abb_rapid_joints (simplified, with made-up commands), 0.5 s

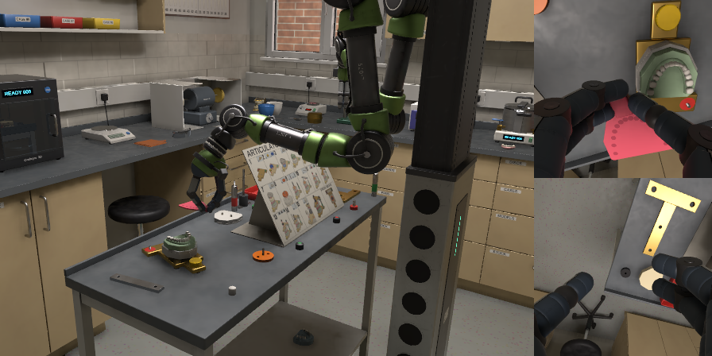R joints 33 4 134 -21 -102 -158, 383 -467 332, 0 1 -100, -41 91 1, 49, tips 0 -34 146, 12 32 147, -12 32 147. L joints 14 -18 121 -29 -72 -128, 389 337 149, 8 -1 -100, 45 89 3, 5, tips 0 13 145, 12 -4 145, -12 -13 147. Torso joints 837. Base. Camera -389 1245 590, 52 -80 -29, -83 -55 2
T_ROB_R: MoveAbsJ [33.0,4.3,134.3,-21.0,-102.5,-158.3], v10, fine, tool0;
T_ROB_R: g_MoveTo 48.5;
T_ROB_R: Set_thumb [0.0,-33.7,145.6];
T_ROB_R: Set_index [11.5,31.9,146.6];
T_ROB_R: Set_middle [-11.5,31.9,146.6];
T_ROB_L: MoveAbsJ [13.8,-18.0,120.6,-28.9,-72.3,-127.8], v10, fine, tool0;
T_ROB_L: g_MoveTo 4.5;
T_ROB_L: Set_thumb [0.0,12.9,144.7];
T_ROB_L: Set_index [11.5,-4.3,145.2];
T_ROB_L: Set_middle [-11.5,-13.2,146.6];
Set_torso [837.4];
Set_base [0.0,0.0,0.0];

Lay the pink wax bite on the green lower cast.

T_ROB_R: MoveAbsJ [33.3,4.6,133.5,-20.7,-102.1,-158.3], v20, fine, tool0;
T_ROB_R: g_MoveTo 48.8;
T_ROB_R: Set_thumb [0.0,-33.1,146.0];
T_ROB_R: Set_index [11.5,31.9,146.5];
T_ROB_R: Set_middle [-11.5,31.9,146.5];
T_ROB_L: MoveAbsJ [13.1,-17.8,120.5,-29.3,-72.7,-127.3], v20, fine, tool0;
T_ROB_L: g_MoveTo 0.0;
T_ROB_L: Set_thumb [0.0,6.1,141.8];
T_ROB_L: Set_index [11.5,-2.9,144.8];
T_ROB_L: Set_middle [-11.5,-3.4,142.8];
Set_base [-0.9,0.3,0.0];
